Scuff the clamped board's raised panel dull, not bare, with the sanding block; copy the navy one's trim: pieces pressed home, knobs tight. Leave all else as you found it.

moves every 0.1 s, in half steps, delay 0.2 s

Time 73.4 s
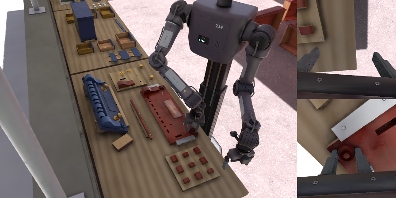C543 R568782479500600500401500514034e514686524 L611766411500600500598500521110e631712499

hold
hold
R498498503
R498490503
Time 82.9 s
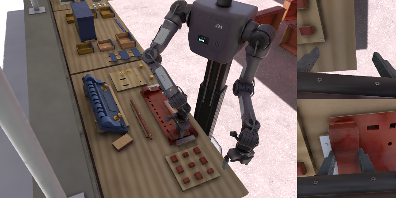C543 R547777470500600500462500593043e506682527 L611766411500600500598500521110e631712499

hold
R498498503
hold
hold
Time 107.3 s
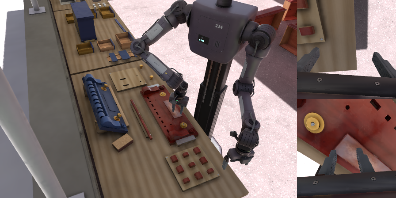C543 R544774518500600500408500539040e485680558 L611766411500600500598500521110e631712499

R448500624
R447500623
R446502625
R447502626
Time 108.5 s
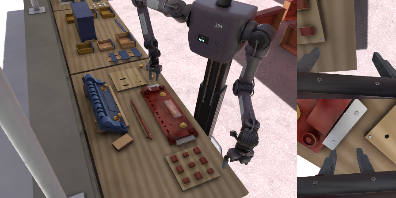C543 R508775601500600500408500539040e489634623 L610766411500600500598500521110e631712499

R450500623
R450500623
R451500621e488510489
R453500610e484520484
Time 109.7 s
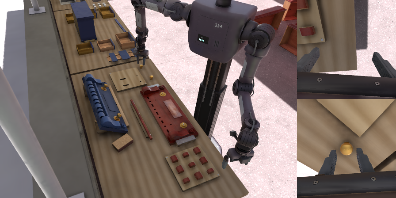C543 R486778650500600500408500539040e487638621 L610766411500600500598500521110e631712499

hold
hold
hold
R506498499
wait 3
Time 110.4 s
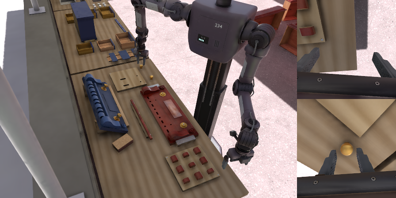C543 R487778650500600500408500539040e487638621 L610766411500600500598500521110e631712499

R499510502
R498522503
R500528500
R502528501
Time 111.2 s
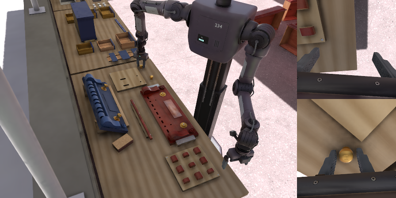C543 R486786650500600500408500539040e486647619 L610766411500600500598500521110e631712499

hold
R502500501500500500460
hold
hold
hold
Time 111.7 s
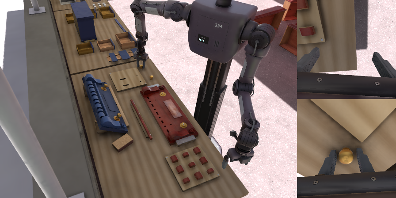C543 R486786650500600500408500539038e486648618 L610766411500600500598500521110e631712499

hold
hold
R503494499
R503480499
R504464498
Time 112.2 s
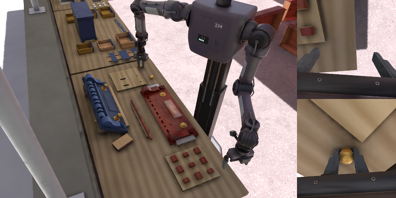C543 R486786650500600500408500539027e486647618 L610766411500600500598500521110e631712499

R511450483500494500500
R520444463500484500500
R533458433500470500500e509438508
R548480407500460500500e503462499
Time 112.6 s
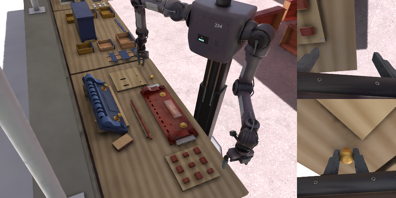C543 R488776646500600500406500533027e488635622 L610766411500600500598500521110e631712499

R553492396500456500500
R552496393498454499500
R551496395498454499500
R554496394500454500500
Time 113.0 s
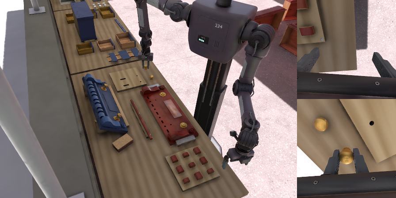C543 R498773624500600500400500501027e488629621 L610766411500600500598500521110e631712499

R554496394500454500500
R552496393498454499500
R552496393498454499500
R552496393500454500500
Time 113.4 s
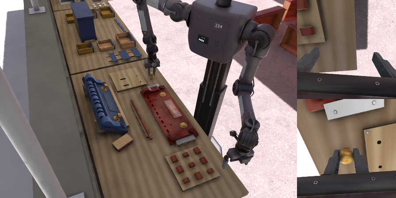C543 R510773600500600500406500465027e487633620 L610766411500600500598500521110e631712499

R554496394500454500500
R553496396500454500500
R548498402500458500500
R540500414500464500500
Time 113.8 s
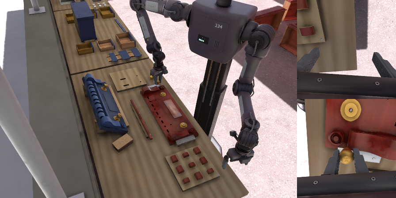C543 R521772576500600500425500434027e485646617 L610766411500600500598500521110e631712499

R527508448500478500500e490550465
R513518480500492500500
R505514496
R503504502
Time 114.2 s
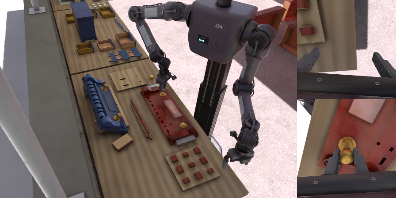C543 R527774563500600500438500421027e483658610 L610766411500600500598500521110e631712499

hold
hold
R502502501
R500504500
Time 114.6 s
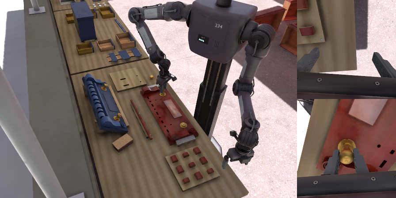C543 R527775563500600500438500422027e483658609 L611766411500600500598500521110e631712499

R503506499500498500500
R503508499
R502508501
R502506501
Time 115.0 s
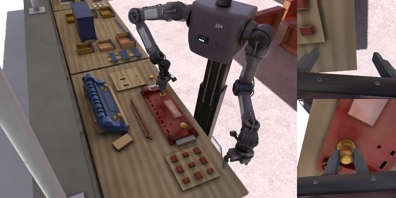C543 R527776563500600500439500421027e483659609 L610766411500600500598500521110e631712499

R502502501
hold
hold
R502500501499550502500
R502500501499600502500
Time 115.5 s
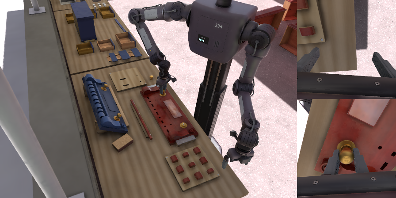C543 R527777563500600500439500421027e483660609 L610766411500600500598500521110e631712499

R502500501500614500500
R502502501500614500500
R502502501499614502500
R502502501500614500500
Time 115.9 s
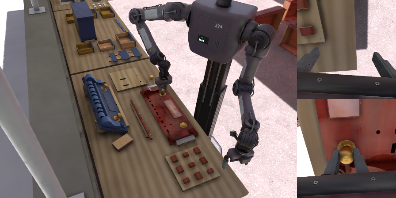C543 R527777563501600500402500480027e484660610 L610766411500600500598500521110e631712499

R502502501502614501500
R502502501502616501500
R502502501500616500500
R502502501500616500500
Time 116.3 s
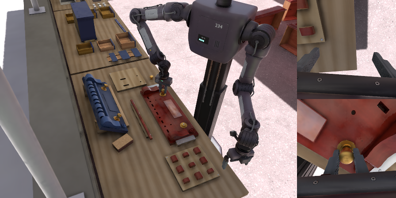C543 R527777563500600500422500563027e485660612 L611766411500600500598500521110e631712499

R502502501502616501500
R502502501500614500500
R502502501500614500500
R502502501500616500500
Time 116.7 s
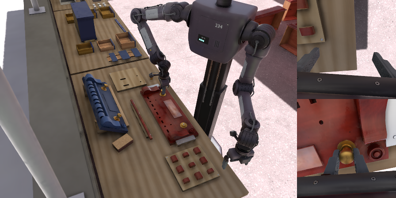C543 R527777563500600500500500600027e486661613 L611766411500600500598500521110e631712499

R502502501500616500500
R502502501500614500500e501504498
R502502501500614500500
R500502500501616498500
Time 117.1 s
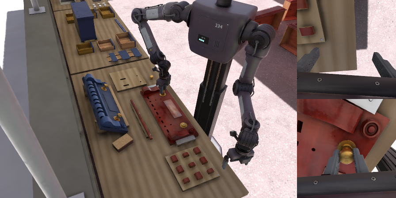C543 R527777563500600500577500564027e487661614 L611766411500600500598500521110e631712499

R500502500500616500500
R500502500500616500500
R500502500500614500500
R500502500500614500500
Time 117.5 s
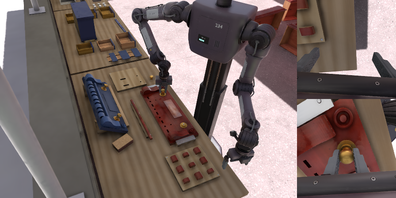C543 R527777563500600500598500480027e488662615 L611766411500600500598500521110e631712499

R500502500500616500500
R499502502500616500500
R499502502500614500500
R499502502500608500500
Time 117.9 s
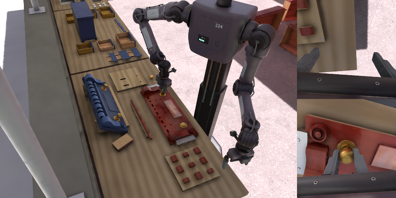C543 R527777563500600500547500412027e490662617 L611766411500600500598500521110e631712499

R499502502500566500500
R499502502500522500500
hold
hold
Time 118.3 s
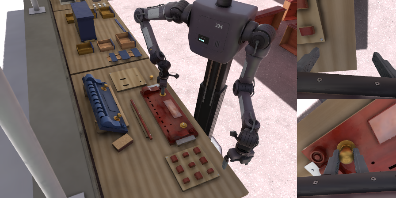C543 R527777563500600500487500401027e491663618 L611766411500600500598500521110e631712499

R499502502500498500510
hold
hold
hold
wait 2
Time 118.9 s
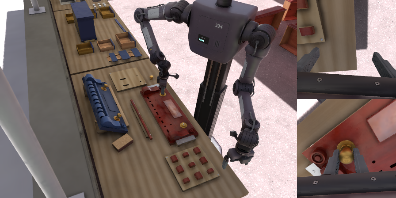C543 R527777563500600500486500401034e491663618 L611766411500600500598500521110e631712499

R502498501500492500500
R502498501499452502500e491496492
R502498501499408502500
R503498499500390500500
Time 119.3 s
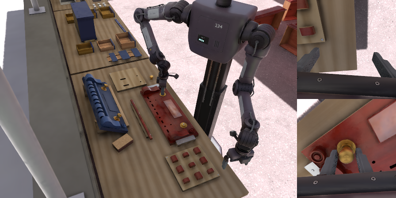C543 R526778563500600500502500400037e490662617 L610766411500600500598500521110e631712499

R504500501500388500500
R502500501500386500500
R501500503500386500500
R502498501500388500500
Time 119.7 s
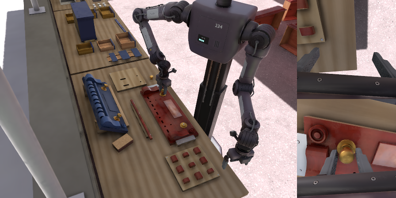C543 R526777563500600500577500436037e489662616 L610766411500600500598500521110e631712499

R502498501500388500500
R502500501500386500500
R502500501499386502500
R502498501499388502500
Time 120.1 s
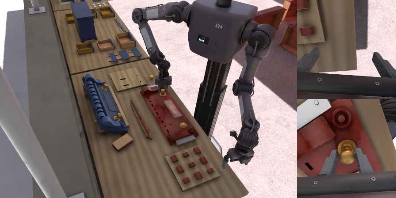C543 R526777563501600500598499518037e488662615 L610766411500600500598500521110e631712499

R502498501500388500500
R503500502500386500500
R502500501500386500500
R502498501500386500500
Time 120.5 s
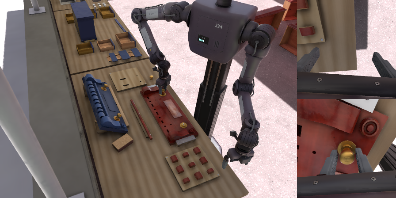C543 R527777563500600500549500587037e487661614 L611766411500600500598500521110e631712499

R502498501500388500500e492498487
R502500501499388502500
R502500501499388502500
R502498501500388500500
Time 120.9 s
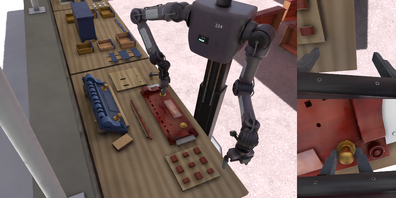C543 R526777563500600500465500594037e485661612 L610766411500600500598500521110e631712499

R502498501500386500500
R502500501500386500500
R502500501500386500500
R503498499500386500500
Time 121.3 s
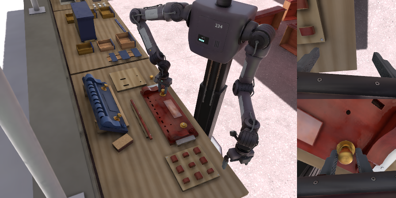C543 R526777563500600500406500534037e485660611 L611766411500600500598500521110e631712499

R503498499500396500500
R503500502500436500500
R502500501500478500500
hold
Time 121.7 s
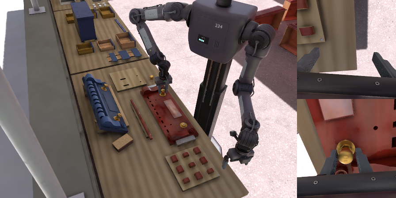C543 R527777563500600500407500464037e484660610 L611766411500600500598500521110e631712499

R502498501
R502498501500502500463
hold
R502500501
hold
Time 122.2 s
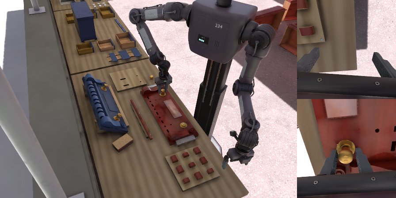C543 R526777563500600500407500463033e484660610 L611766411500600500598500521110e631712499

hold
hold
R500500500499508502500
R500500500499548502500
R500500500500592500500
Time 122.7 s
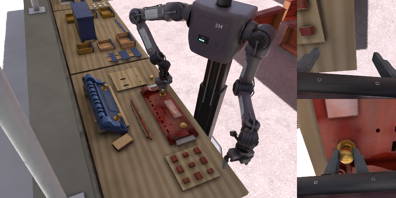C543 R527777563500600500407500463027e484660610 L611766411500600500598500521110e631712499

R500500500499610502500
R500500500499614502500
R500500500500616500500
R499500502500614500500
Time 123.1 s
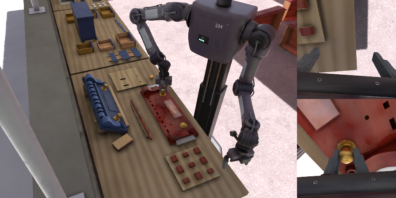C543 R527777563500600500405500530027e485660611 L611766411500600500598500521110e631712499

R499500502501614503500
R499500502502614501500e501504498
R499500502500614500500
R499500502502614501500
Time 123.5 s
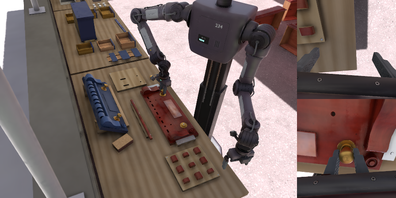C543 R527777563500600500463500593027e486661612 L611766411500600500598500521110e631712499

R499500502502614501500
R499500502502614501500
R501500503502614501500
R501500503500614500500
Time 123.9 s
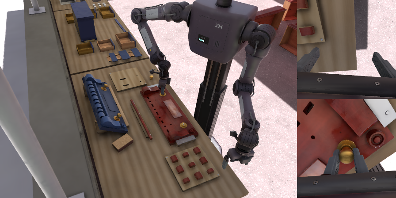C543 R527777563500600500548500588027e487661614 L611766411500600500598500521110e631712499

R501500503500614500500
R501500503502614501500
R501500503500614500500
R501500503500614500500
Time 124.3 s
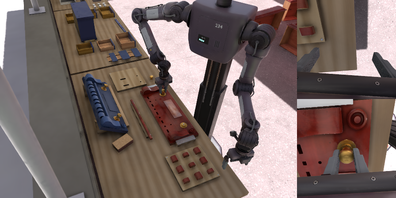C543 R527777563500600500598500519027e488662615 L611766411500600500598500521110e631712499

R501500503501614498500e501502498
R501500503500614500500
R502500504500614500500
R502500504500614500500
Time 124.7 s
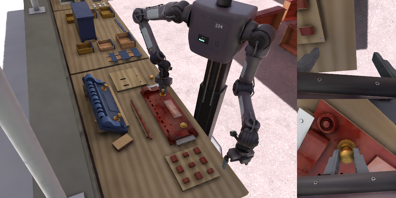C543 R527777563500600500578500437027e489662616 L611766411500600500598500521110e631712499

R502500504500614500500
R503500502500606500500
R503500502500564500500
R503500502500522500500
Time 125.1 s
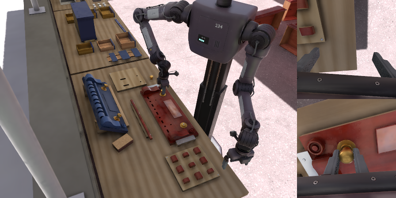C543 R527777563500600500501500400027e491662618 L611766411500600500598500521110e631712499

hold
hold
R503500502500500500510
hold
hold
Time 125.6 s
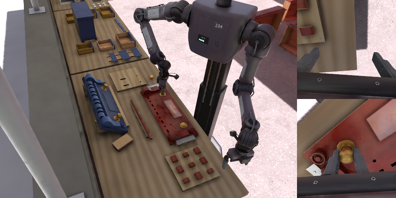C543 R527777563500600500482500402027e491663618 L610766411500600500598500521110e631712499

R502500501
R500500500500492500500
R500500500500452500500
R502500501500408500500
